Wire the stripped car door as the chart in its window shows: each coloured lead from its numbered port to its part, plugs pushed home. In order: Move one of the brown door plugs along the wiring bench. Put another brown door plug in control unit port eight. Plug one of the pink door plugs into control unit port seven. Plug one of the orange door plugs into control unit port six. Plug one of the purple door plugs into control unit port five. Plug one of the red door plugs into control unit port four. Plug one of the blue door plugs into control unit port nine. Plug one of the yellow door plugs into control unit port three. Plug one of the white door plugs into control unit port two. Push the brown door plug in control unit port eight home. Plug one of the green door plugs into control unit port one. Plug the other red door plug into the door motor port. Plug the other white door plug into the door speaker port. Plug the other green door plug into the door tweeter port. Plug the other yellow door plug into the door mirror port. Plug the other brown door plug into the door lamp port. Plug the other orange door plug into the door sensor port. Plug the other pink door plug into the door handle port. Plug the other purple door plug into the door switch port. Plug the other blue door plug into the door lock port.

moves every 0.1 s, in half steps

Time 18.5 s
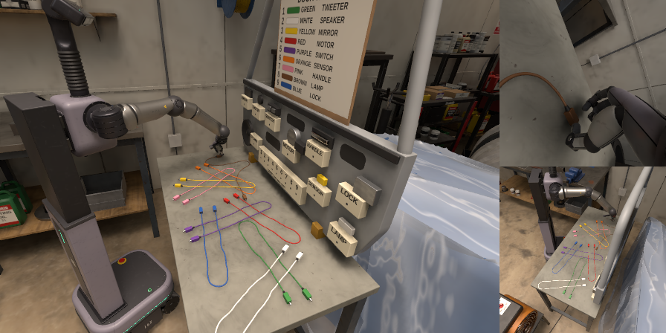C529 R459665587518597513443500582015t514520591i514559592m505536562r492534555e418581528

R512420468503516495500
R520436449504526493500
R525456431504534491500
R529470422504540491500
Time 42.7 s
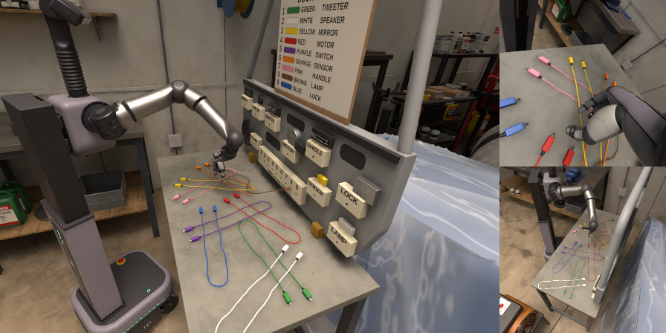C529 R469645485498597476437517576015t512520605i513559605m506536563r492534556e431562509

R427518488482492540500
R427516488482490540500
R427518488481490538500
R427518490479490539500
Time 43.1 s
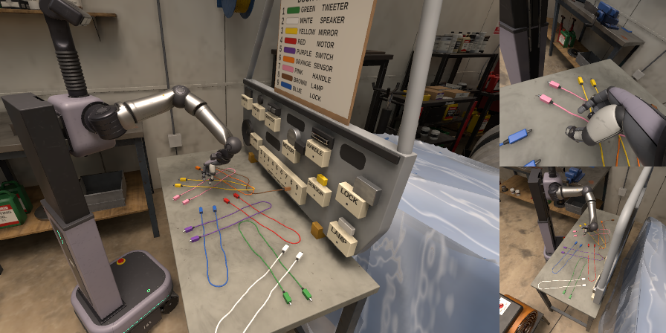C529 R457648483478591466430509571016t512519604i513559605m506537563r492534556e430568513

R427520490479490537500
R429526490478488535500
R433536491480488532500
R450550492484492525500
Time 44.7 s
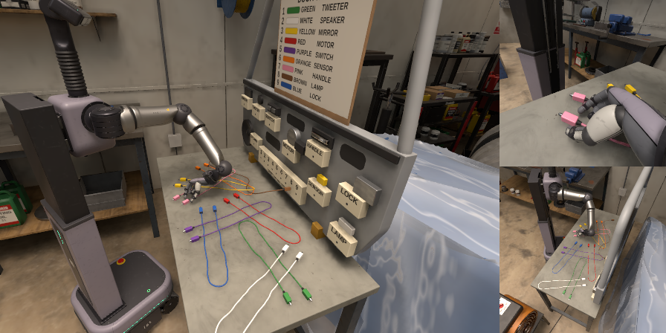C529 R438668477462576447421503562017t512519604i513559605m506537563r492534556e429586517

R489518489
R495508495
hold
hold
Rt500504500i500496500
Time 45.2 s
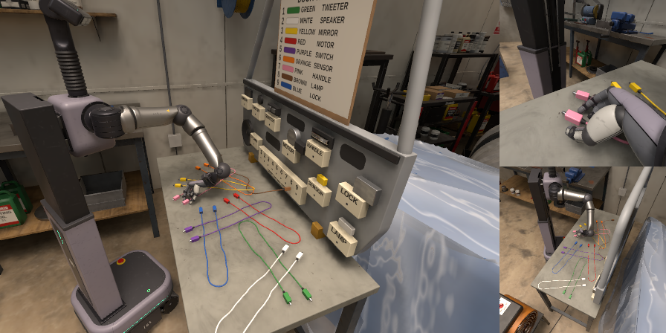C529 R437669476462576447421503561016t512519604i513559605m506537563r492534556e428588517

Rt500505500
Rt500505500i500495500
Rt500504500i500495500
Rt500504500i500495500
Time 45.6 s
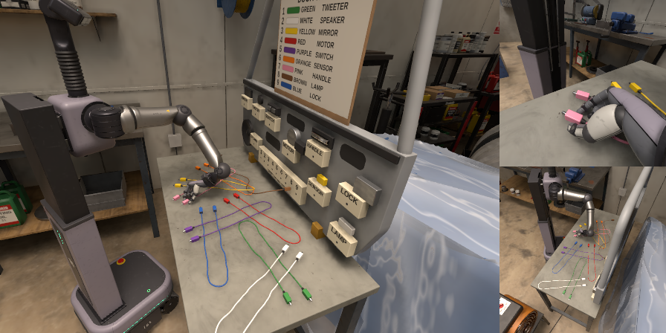C529 R437669476462576447421503561008t513525604i513554606m506536563r492534556e428588517

Rt500504500i500495500
Rt500504500i500494500
Rt500504500i501494500
Rt500503499i500495498
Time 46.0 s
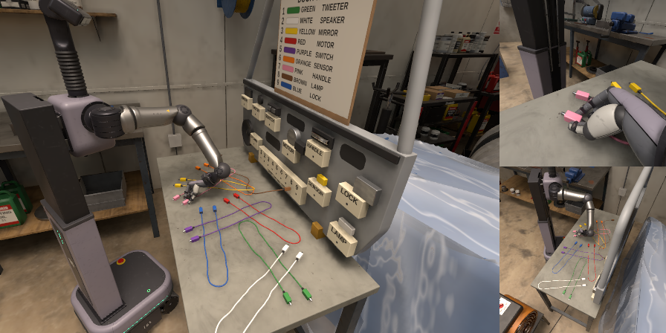C529 R437669476462576447421503561004t513527605i513551606m506537563r492534556e428588517

Rt501510496i502489495m500500498r500500498
Rt502517493i503483492m500500497
R498500501t502516494i503485494r500500497
R496498501t501510497i501491497m500500497
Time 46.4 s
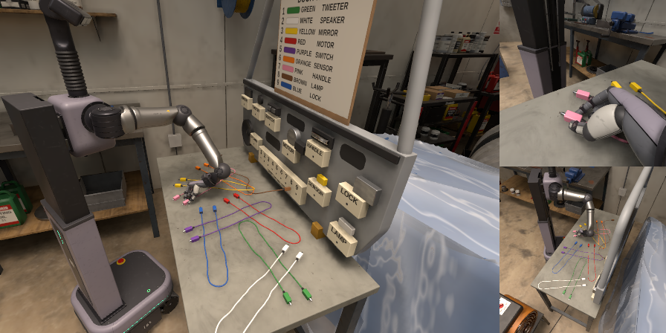C529 R437669476462576447421503561002t513528604i515549605m506537560r492534553e428588517

R496490501t501507498i500493498m500500497r500500498
R498480501r500500498
R498462501m500500497r500500498
R498450501r500500498
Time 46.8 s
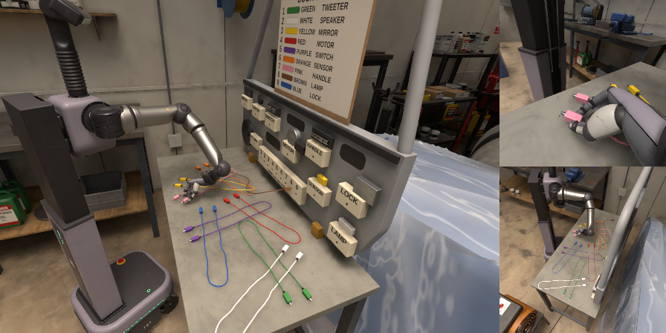C529 R437666476462576447421504561003t513528604i513550605m506537556r492534551e428586517

R498450499
R498460501m500500498r500500498
R498476501
hold
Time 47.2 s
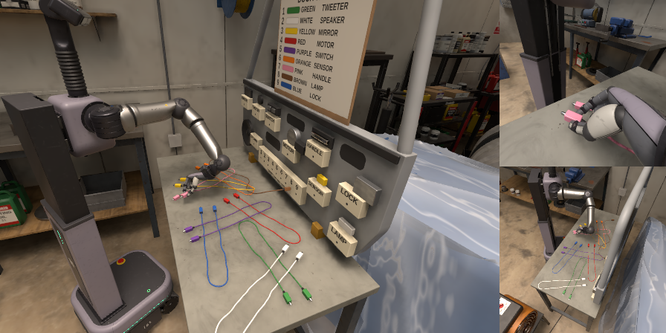C529 R437660476462576447421504561003t513528604i513550605m506537554r492534549e427581519

Rm500501498r500501499
hold
hold
R498482501500502500500
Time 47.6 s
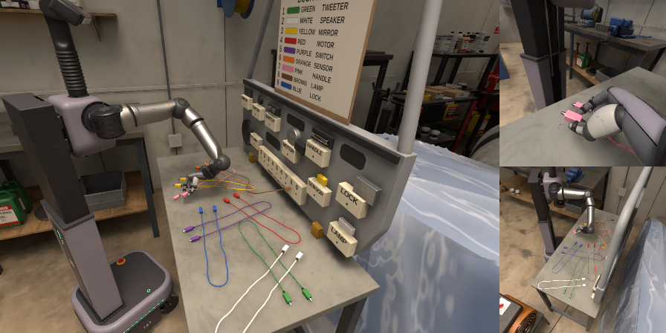C529 R437660476462576447421504561003t513528604i513550605m506538553r492535548e427581519

R500464500500504500500r500501499
R508446498499512498500
R516440498499520498500
R526452495499532498500
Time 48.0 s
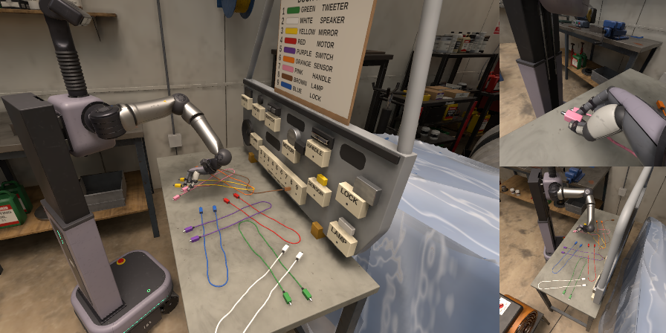C529 R439651476459576450426504567003t513528604i513550605m506538553r492536547e427576518

R532470496499538498500
R536486495498544499500
R536494495498544499500
R536496495498546499500e538498447
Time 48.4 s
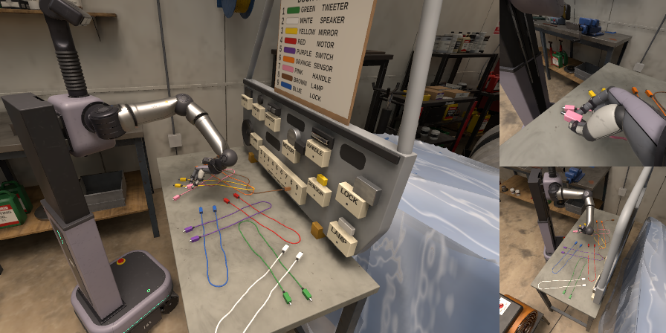C529 R445649476449576461445506583003t513528604i513550605m506538553r492536547e432575512

R536494495498546499500e538490440
R536494495498546499500e535480437
R536494495498546499500e530482440
R536496495498546499500
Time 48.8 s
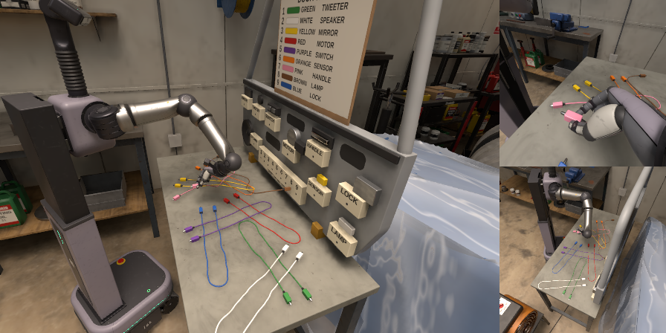C529 R451648475440576474469507595003t513528604i513550605m506538553r492536547e438573502

R536496495498546499500
R536494495498544499500e520490449
R536494495498544499500e517482446
R536494495498546499500e515484448
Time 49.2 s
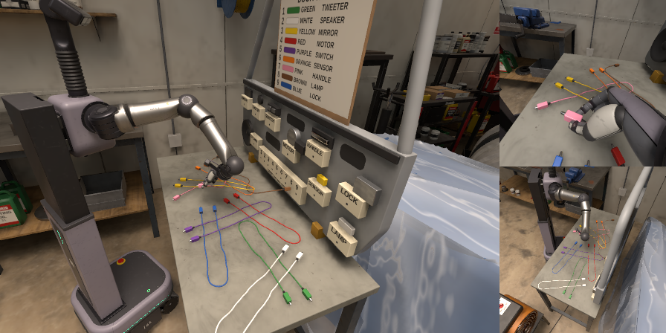C529 R457648475436576489494509599003t513528604i513550605m506538553r492536547e442571493

R534496495498546499500e512490458
R534496495496546499500e510496466
R534496495496546499500e508496469
R534494495498546501500e506494469
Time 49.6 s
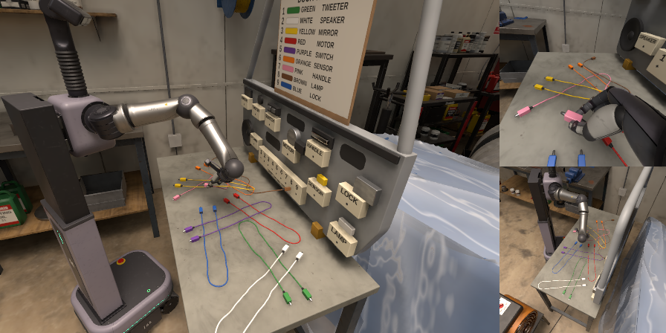C529 R463647474435576505521511597003t513528604i513550605m506538553r492536547e443570487

R533494493498546501500
R533494493498546501500
R534494495498546501500
R534494495498546501500
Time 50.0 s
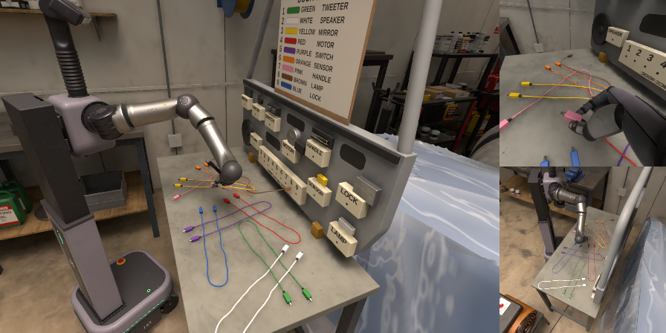C529 R469646474438575522545512588003t513528604i513550605m506538553r492536547e444568483

R534496495496546501500
R532496496496544501500
R532494496496546501500
R534494495498546501500
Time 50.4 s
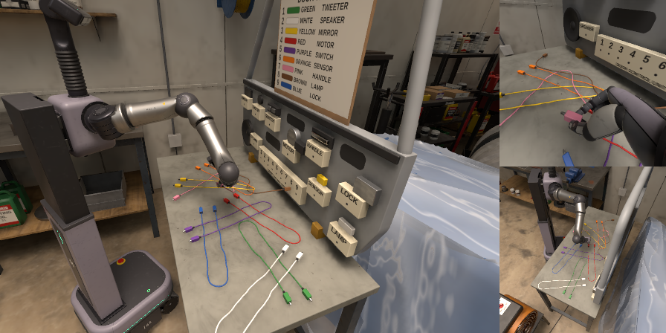C529 R475646474445575535567514573003t513528604i513550605m506538553r492536547e444567481

R536494495498550501500
R536494495498550501500
R536494495499552502500
R534494495499550502500
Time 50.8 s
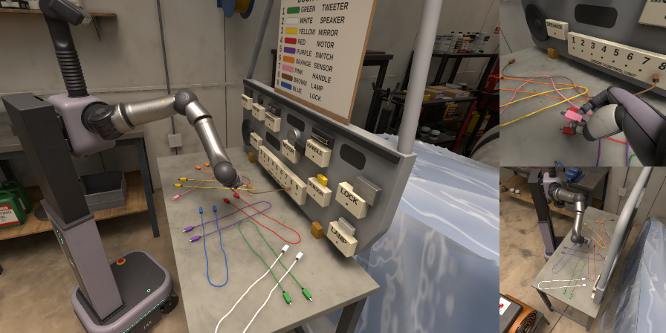C529 R482645473456575549585516551003t513528604i513550605m506538553r492536547e444564480

R532494496499548502500
R530496496499546502500
R531496498499544502500
R532494498499546502500
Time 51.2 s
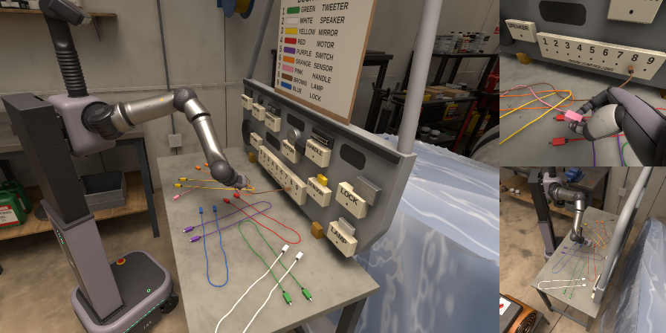C529 R488645473470575559595518526003t513528604i513550605m506538553r492536547e443562481

R532494498499546502500
R531494498499546502500
R531494498499546502500
R531494498499546502500
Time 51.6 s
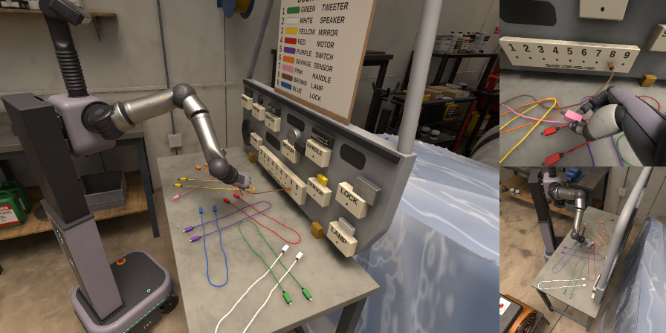C529 R494644472485575565598519500003t513528604i513550605m506538553r492536547e442560483

R531496498499546502500
R531496498501544502500
R531494498501544502500
R531494498501546502500
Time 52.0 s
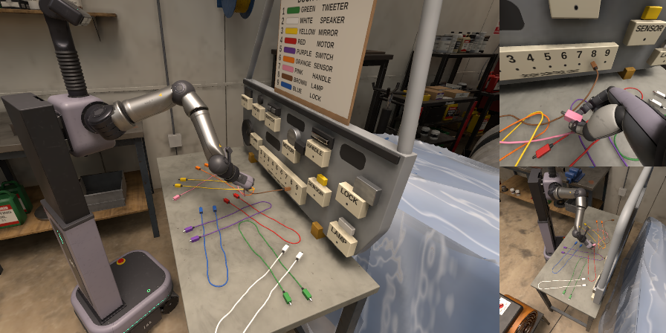C529 R500643472501575567595521475003t513528604i513550605m506538553r492536547e440558486

R531494498501546502500
R531494500501546502500
R531494500501546502500
R531494500501546502500
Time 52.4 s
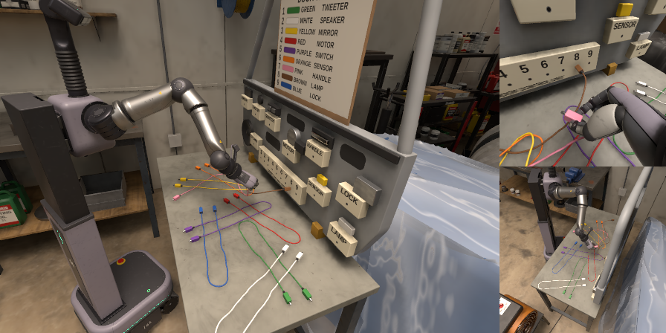C529 R507643471517574564584523451003t513528604i513550605m506538553r492536547e438556490

R531494500501546502500
R531494500501546502500t499507498i501491497r500501500
R531494500501546502500
R531494500502546501500
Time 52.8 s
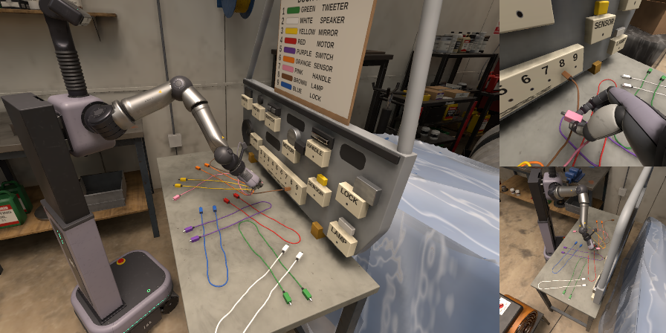C529 R513642471533574558568524431003t512528604i513550605m506538553r492537547e437555493

R532494502502544499500
R532494502502544499500
R534494503500544500500e503492481
R539498506501540502500
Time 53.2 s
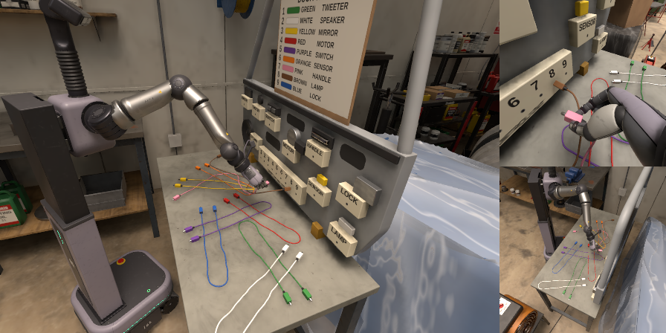C529 R519642471546574549548525416003t512528604i513550605m506538553r492537547e437554493

R546502511501534502500
R552508517502522501500
R555512521
R548512518500506500500t502508498i502490497
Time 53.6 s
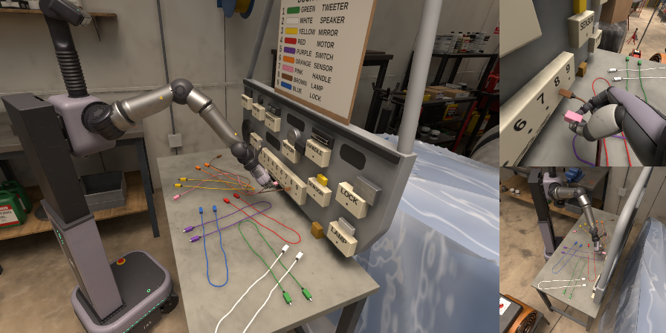C529 R528644474551574543537527411003t512528604i513550605m506538553r492537547e440556485

R537508513
R519502509t501507498i501492497
hold
hold
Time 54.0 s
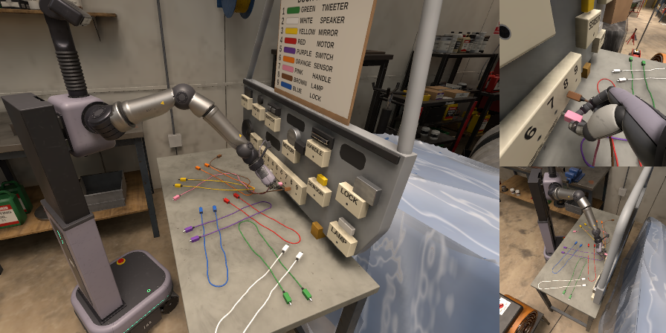C529 R532645475552574542536526410004t513528604i513550605m506538553r492537547e442559482

hold
R501498502500498500500
R503500505499498502500
R505500505
R505500505499498502500
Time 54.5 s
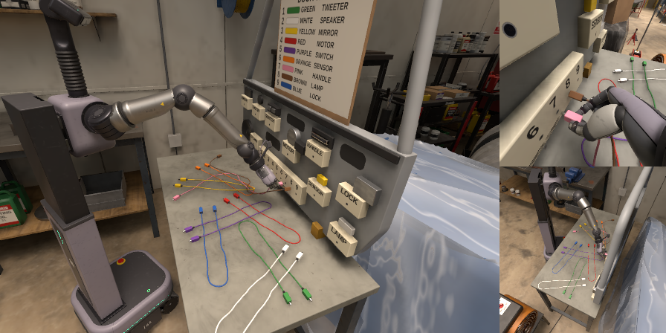C529 R533645476551575543537526411004t513528604i513550605m506538553r492537547e442560480

R505498505
R507498504
R507498504
R507498504
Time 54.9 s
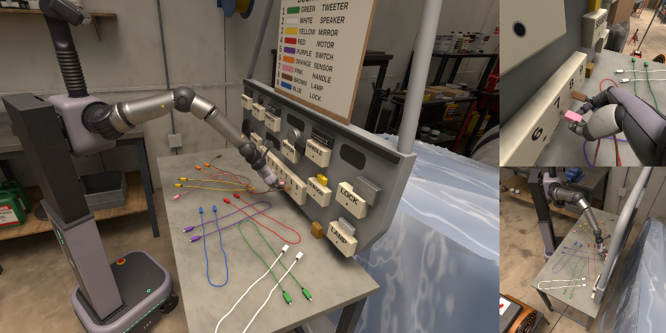C529 R534645476550575543537526411004t513528604i513550605m506538553r492537547e443561478

R505496505
R503498505
R503498503t502510497i501490497
Rt503512496i502488496
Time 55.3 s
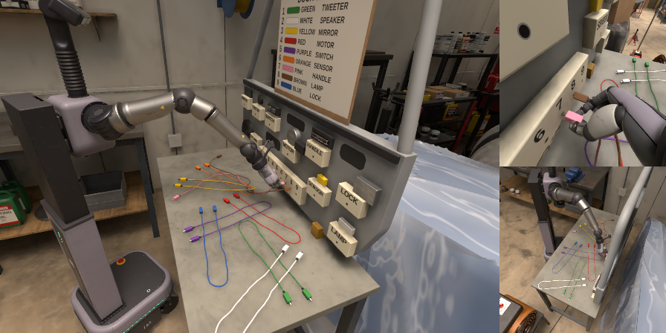C529 R535645477550575543537526411003t512528604i513550605m506538553r492537547e443562478

Rt503513496i502486495
Rt503515495i503485494
Rt503516494i503483493
Rt503517494i503482493
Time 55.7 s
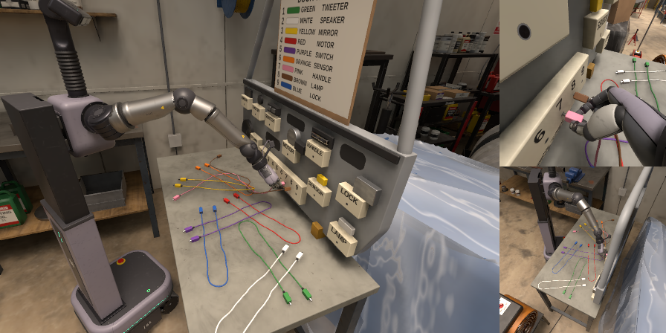C529 R535645477550575543537526411003t512529604i513550605m506538553r492537547e443562478

Rt504518493i504481492
R504498507t505529486i506471484m500500501r500499500
R507498511t507534481i508467479
R510498516
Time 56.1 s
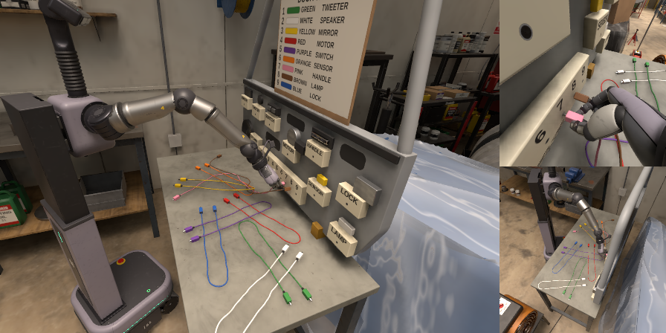C529 R535645477550576542537526411001t511530603i513550605m506538553r492536547e443563478

R513498519t507532482
R516498523t507531484i507468481m500500499r500501500
R519496524t507529485i507469482
R519496524t507527486i506470483
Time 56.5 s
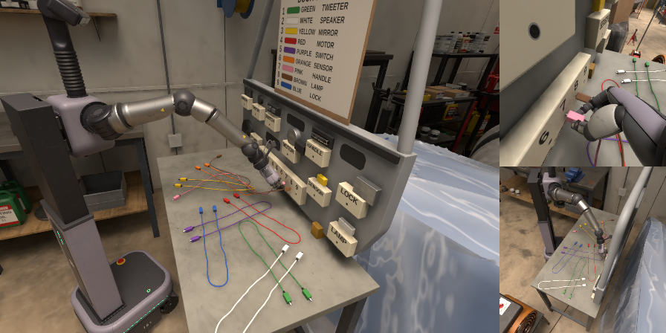C529 R536645477550576542536526410001t510530603i513550605m506538553r492536547e444564477

Rt506526487i506471484
Ri506472485
Rt506526488
Rt506525488
R509500518
R508500516t504517494i504481492
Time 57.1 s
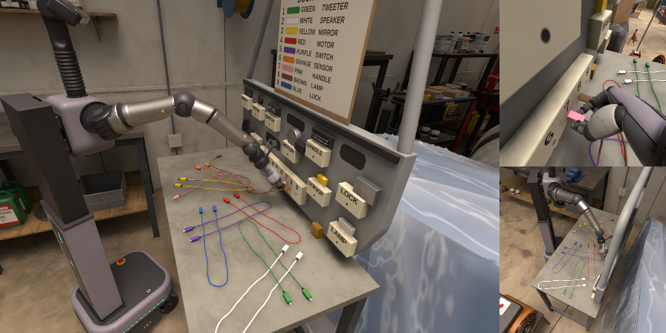C529 R537645478550576542536526410001t510531603i513551605m506538552r492537547e444565477

R504498507t501504499i501495499
R498496499t500499500i500501500
R492488494t501497500i500501500
R480476489t501496500i500502499
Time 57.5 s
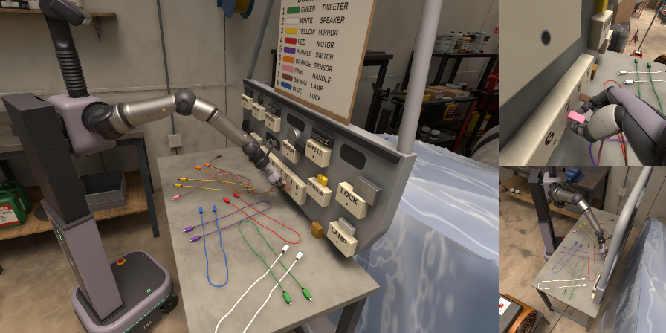C529 R537644478550575543537526411005t510528603i513553606m506538552r492537547e444564477

R463458477t501494500i500504499m500500501r500500501
R449446457t501492501i500508500m500499504r500499504
R458450420501500496500t502493501i500506500m500500505r500497505
R481468404503498495500i500503500m500500505r500498506
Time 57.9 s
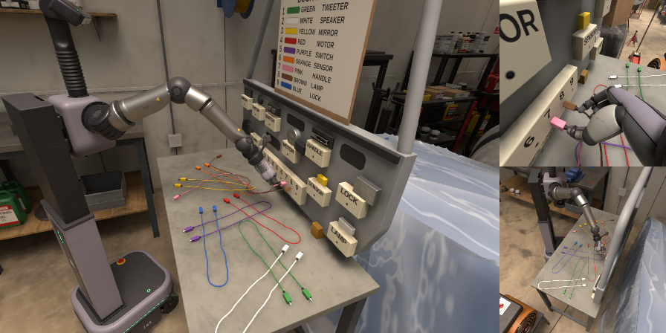C529 R530636470551575543537526411016t512520604i513560605m506537557r492534551e440553477

R510494427m499500505
R532512471i500499500m499500504r500500503
R541522508m500499503
R541524520m500500502
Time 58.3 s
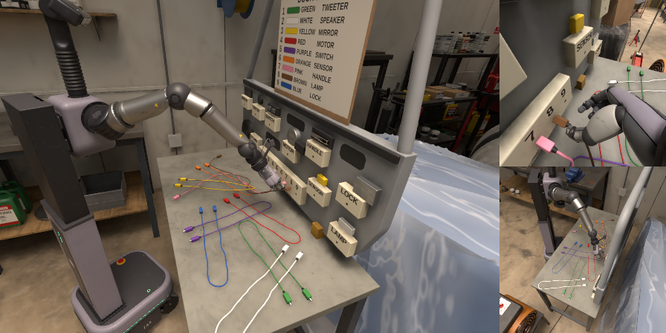C529 R535638464551574544539527412017t512519604i513560605m505536561r492534555e441556468

R530524519
R520522513m500500501
R511522511
R507522511
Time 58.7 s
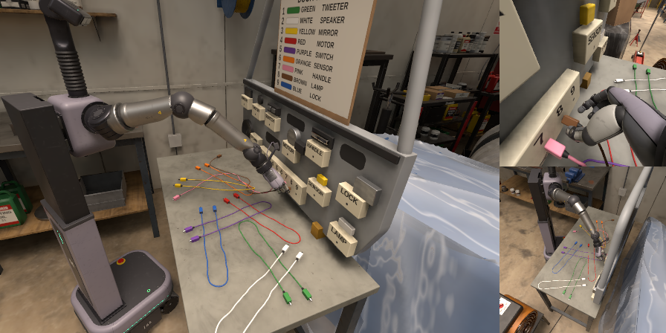C529 R539642466551574544538527412017t512519604i513560605m505536562r492534555e444563468

R504518509499500498500
R504512507
hold
hold
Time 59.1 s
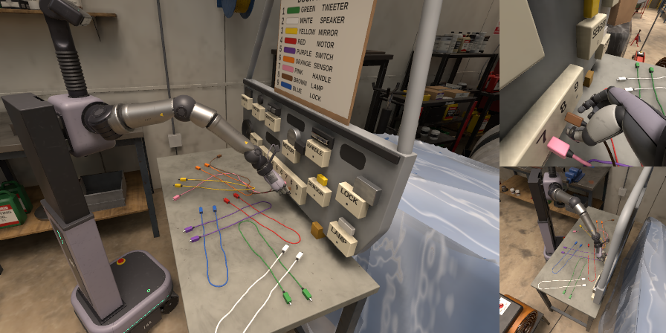C529 R540645467552573544538526411017t512519604i513560605m505536562r492534555e445566469

hold
Rt501501500i500499500
Rt501505500i500496500
hold
Rt500504500i500496500
Rt500499500i500496500
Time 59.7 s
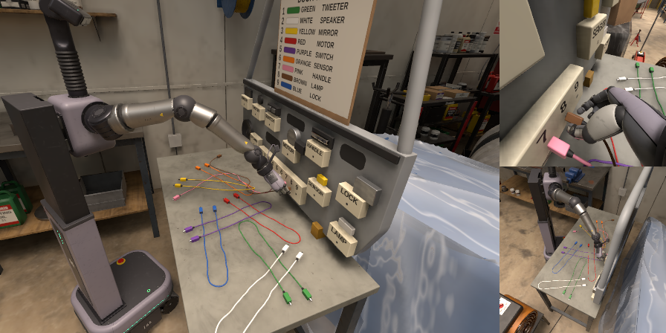C529 R540645468552573544539526411011t513523604i513556605m505536562r492534555e445566469

Ri500496500
Ri500495500
Ri500495500
Rt500501500i500499500
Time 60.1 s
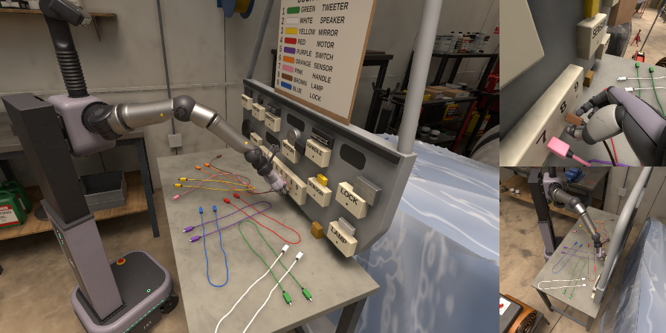C529 R540645467552573544538526411011t513521604i513552606m505536562r492534555e445566469

Rt500509498i501493497m500500499r500500499
Rt501513497i502489496m500500497r500500497
Rt500508498i501493497
Rt501508498i501493498m500500497
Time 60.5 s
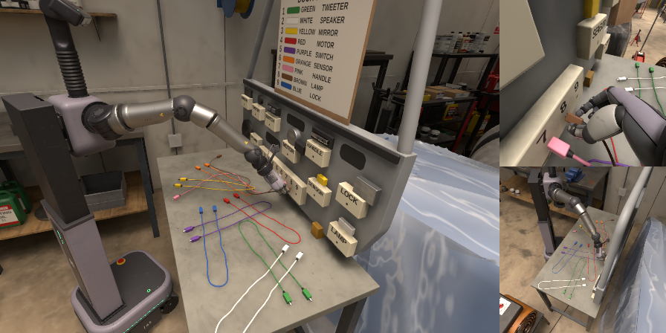C529 R540645467552573544538526411007t513524604i513550605m505537560r492534553e445566469

Rm500500497r500500498
Rr500500498
Rm500500497r500500498
hold
R499498502t501511498i502490497m500500497r500500498
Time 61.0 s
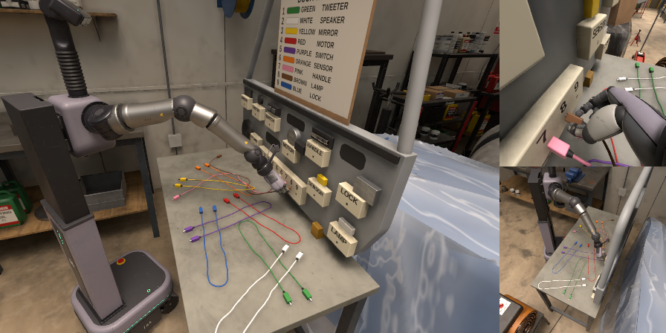C529 R540645467552573544538526411007t513524604i513550605m505537556r492534550e445566469

R501498504t502517495i503484494
R506498507t502518494i503483493r500501498
R509498510t503519493i503482492m500501498
R512500513m500501499
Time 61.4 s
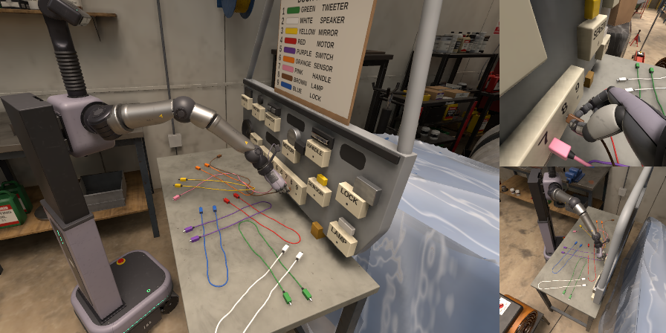C529 R541644468552574544538526411000t514529603i513548604m506537553r492535548e445567469

R515500517t501514495i504482492r500501500
R515500517t502515495i504481491m500500501
R515502517i504480490
Rt503516494i504478489m500500502r500500501
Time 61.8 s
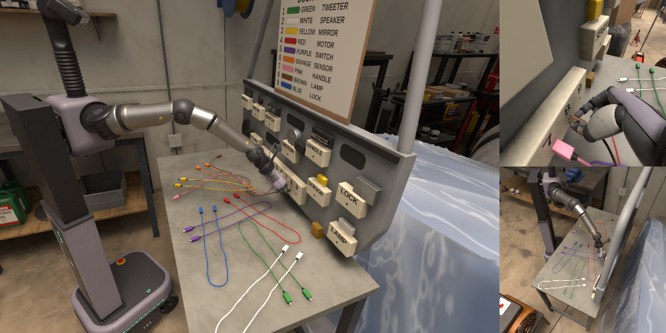C529 R542644468552574544538526411000t511530603i513548605m506538554r492536548e445569469

Rt504517494
Rt505518493i505476488
Ri504475487
R507504513i504476488
R503502510t503508498i502489496
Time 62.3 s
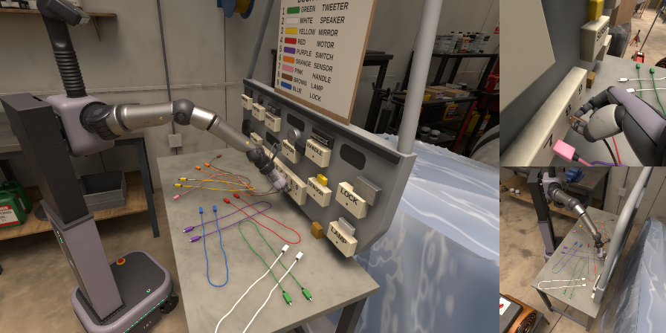C529 R542644468552574544538526411000t511531602i514548605m506538555r492536549e445570469

R499500502t500499500i500501500
R496494499t500498500i500502500
R490488494t500496500i500503500
R478474487t500496500i500504500
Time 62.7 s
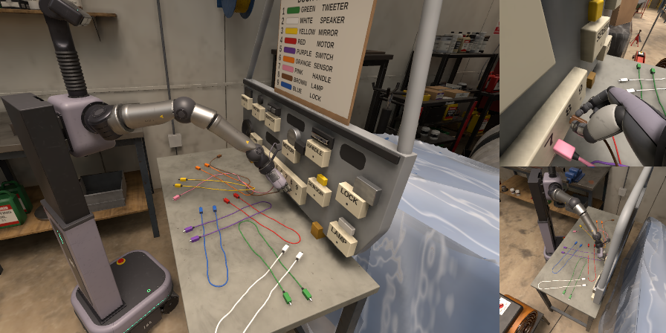C529 R542644468552573544539526411003t511529602i514551605m506538555r492536549e445567469

R461456477t501492501i500508500m500500502r500499502e482436488
R445446471t501493501i499507500r500499504e474418495
R434448468t501494501i499505500m500498504r500499504
R439458473t501496501m500499504r500499504
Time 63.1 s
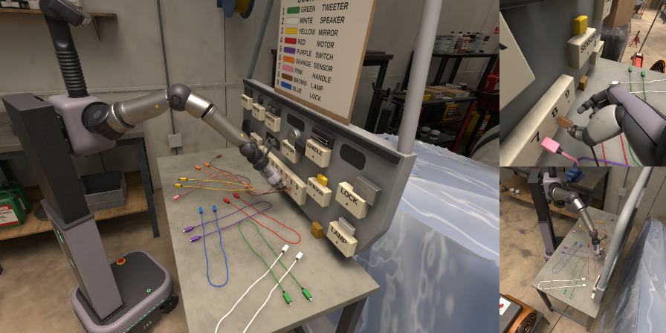C529 R535636464552573544539526412014t512521603i513558605m506537558r492535552e441555469

R451470478i500501500m500500504r500499503
R470482487m500500502
Rm500500502
R493496498
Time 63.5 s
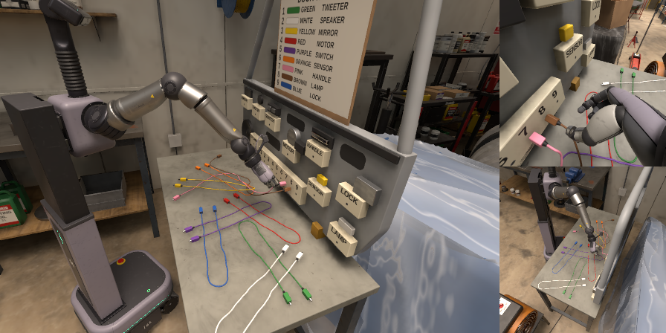C529 R528633461552573544539526411017t512519604i513559605m506536562r492534555e438548471

hold
hold
hold
B501502500
B506510500
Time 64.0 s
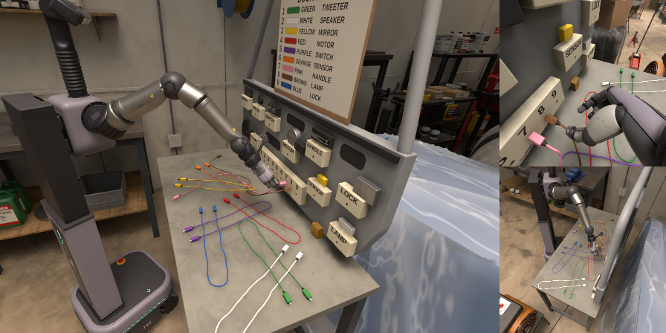C529 R528633461552573544538526411017t512519604i513559605m506536562r492534555e438548471

B513524500
B521537500
B526546500
B527547500
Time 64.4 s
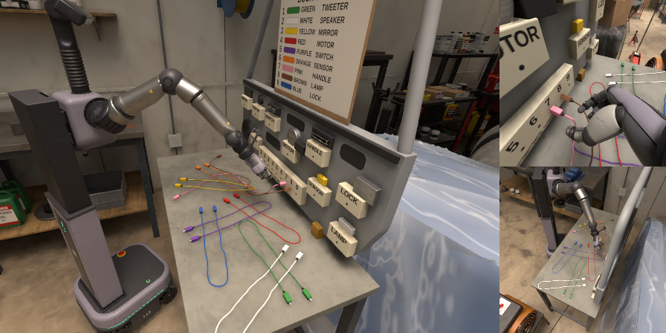C529 R521632478552573544539526411017t512519604i513559605m506536562r492534555e432548486

B523542500
B516530500
B508515500
hold
